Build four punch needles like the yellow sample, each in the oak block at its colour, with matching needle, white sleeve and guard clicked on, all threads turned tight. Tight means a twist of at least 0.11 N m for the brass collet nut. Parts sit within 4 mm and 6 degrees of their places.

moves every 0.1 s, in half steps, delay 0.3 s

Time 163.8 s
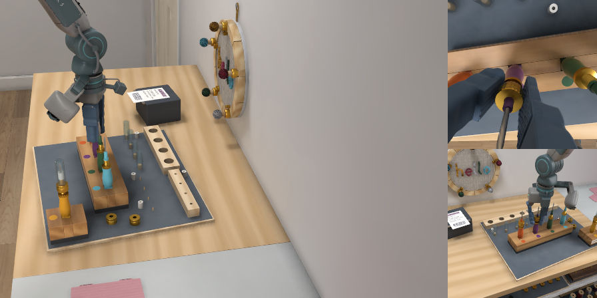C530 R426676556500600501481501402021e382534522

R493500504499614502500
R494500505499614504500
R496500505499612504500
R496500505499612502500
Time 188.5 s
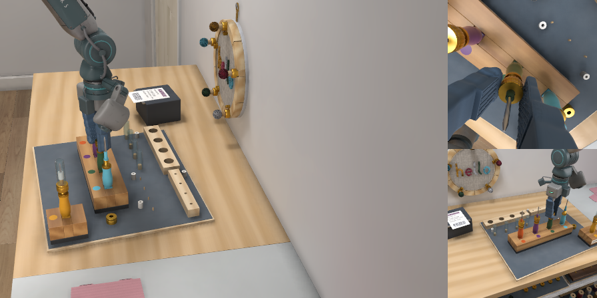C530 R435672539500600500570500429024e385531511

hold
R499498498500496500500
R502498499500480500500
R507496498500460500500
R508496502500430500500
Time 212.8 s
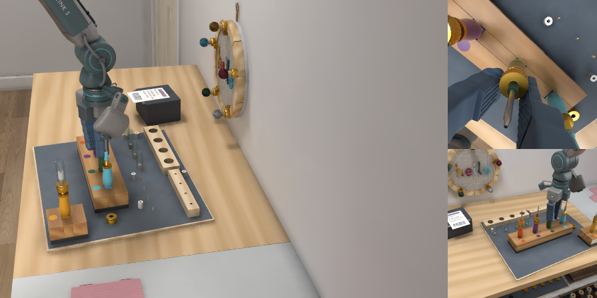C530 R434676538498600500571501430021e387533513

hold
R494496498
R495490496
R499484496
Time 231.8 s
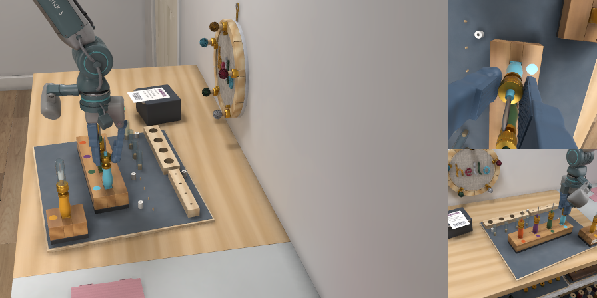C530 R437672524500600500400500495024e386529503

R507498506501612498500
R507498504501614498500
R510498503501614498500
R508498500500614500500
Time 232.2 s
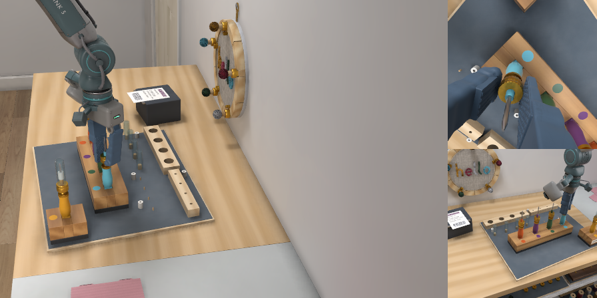C530 R438672526500600500438500579024e387530505

R509498496500612500500
R508498494501612498500
R509498492501614498500
R507498492500614500500
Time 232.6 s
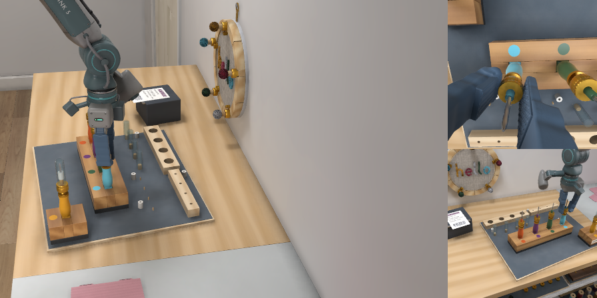C530 R441672527500600500519500598024e388531505

R505498489500614500500
R501498488500612500500
R500498487500612500500
R498498487500614500500
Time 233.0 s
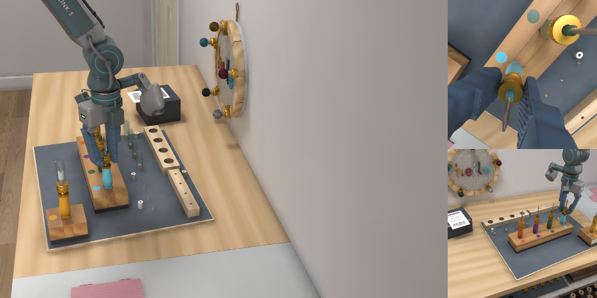C530 R442672526500600500580500560024e389531504

R495498488500614500500
R493498488499610502500
R493498490499602502500
R492498493499578502500
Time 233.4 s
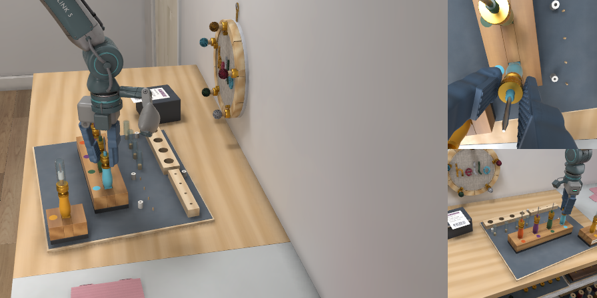C530 R443672523500600500595500469024e389531503

R493498496500550500500
R495498496500524500500
hold
R498498499
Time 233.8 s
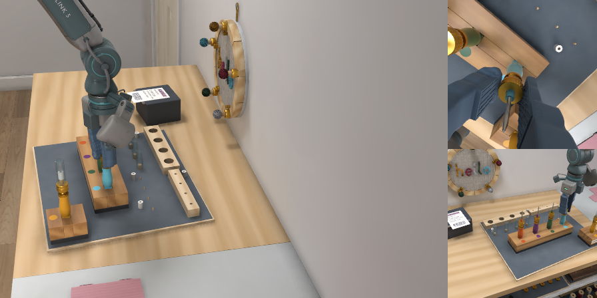C530 R442672521500600500561500421024e388530502

hold
R498498499500500500510
R498498499500502500509
hold
hold
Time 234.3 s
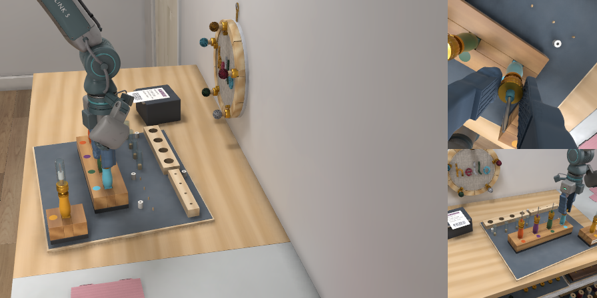C530 R441672521500600499559500419024e388530502

R499498498502496501500
R503498497500480500500
R507498496500460500500
R508498502500428500500
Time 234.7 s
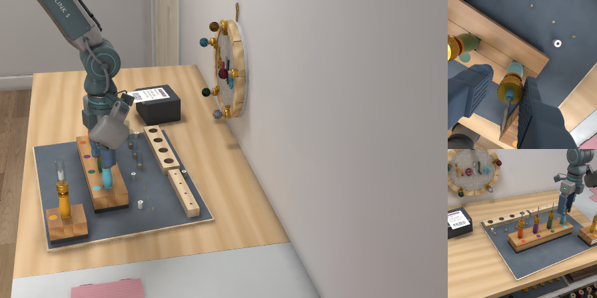C530 R441672521500600500559500419033e388530502

R506498508500402500500
R504496514500390500500
R502496515500388500500
R498498514500388500500
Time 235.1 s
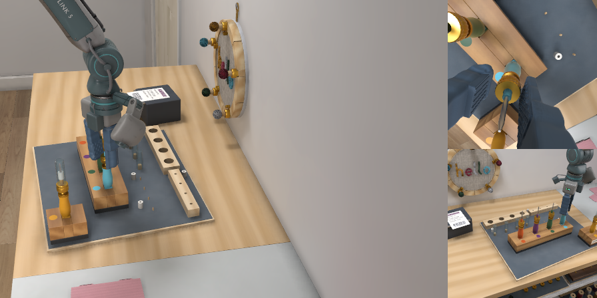C530 R443672522500600500591500458033e389531502

R494498513501388498500
R492498512501386498500
R488496511500386500500
R485498508500388500500
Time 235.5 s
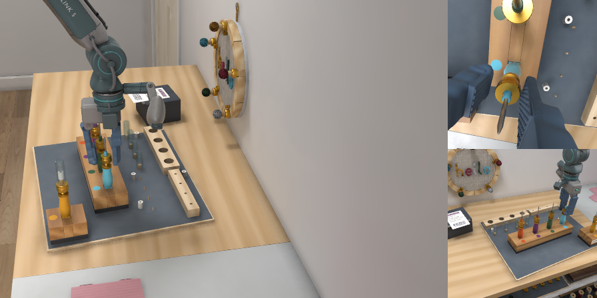C530 R444672525500600499596501529033e389532504

R484498506500388500500
R483498501500386500500
R484496499499386502500
R485496496499388502500
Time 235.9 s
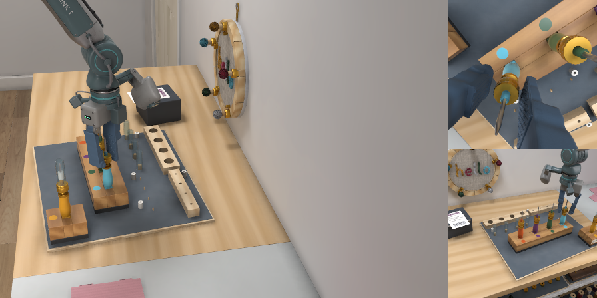C530 R441672528501600499531500595033e388531506

R485498494500388500500
R486498490502386501500
R487498486499386502500
R490498485500388500500
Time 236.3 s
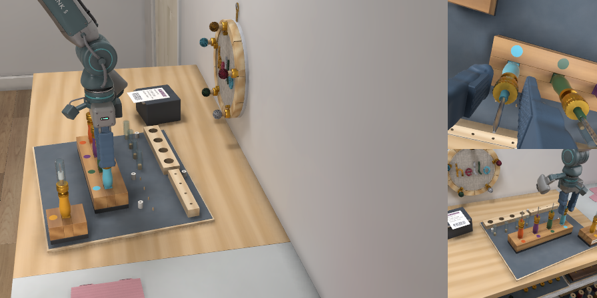C530 R438672527501600500449501586033e386530505

R492498485500388500500
R497496482500388500500
R499498483498386499500
R503498484498386499500
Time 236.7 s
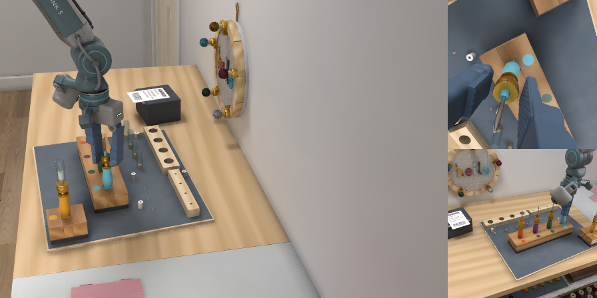C530 R436672525500600500402500519033e386529504

R504498485498386501500
R508496486499388502500
R512498489500388500500
R512498493500390500500
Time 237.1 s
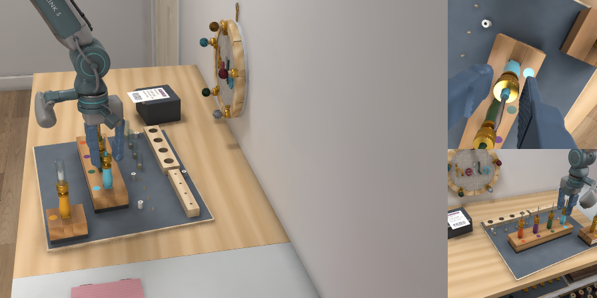C530 R437672521500600500421500438033e386529502

R512498495498398499500
R508498500499422498500
R503498503501450498500
R499496502500476500500
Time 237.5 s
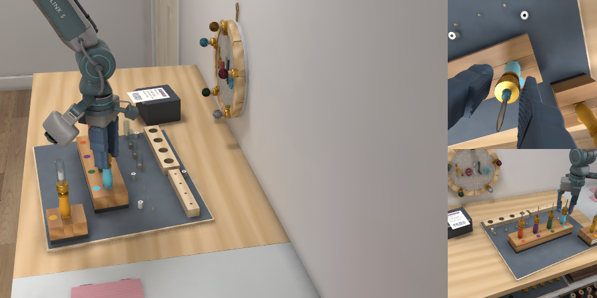C530 R440672520499600500490500400033e388530501

R498496499500492500500
hold
hold
R498498499500502500467
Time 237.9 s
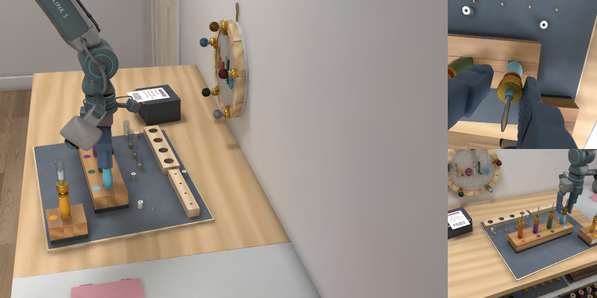C530 R440672521499600500515500401033e388530502

hold
hold
hold
R499498498500502500500
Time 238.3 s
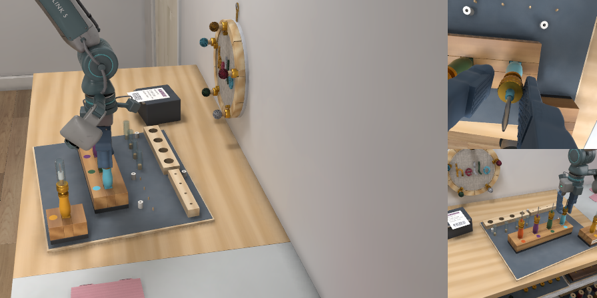C530 R440672521499600500514500401025e388530502

R496498499500518500500
R494498498500540500500
R491498502501572498500
R489498503501596498500
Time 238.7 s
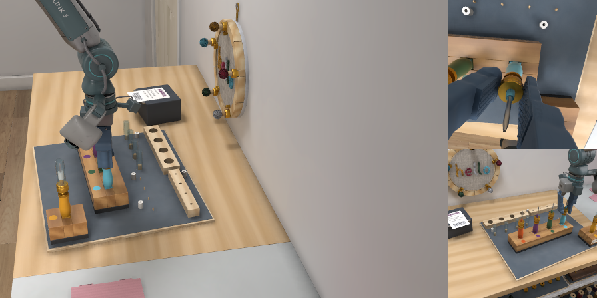C530 R440672521499600500509500400024e388530502

R488498505502608501500
R490498507502612501500
R491498510502614501500
R493498510502614499500
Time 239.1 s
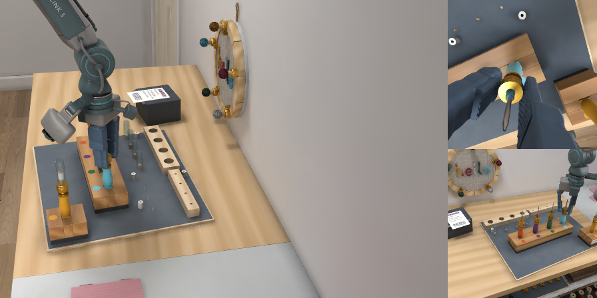C530 R438672521500600500446500416024e387529502

R495498509502614499500
R499498510502614501500
R501498511502612501500
R504498509501612498500
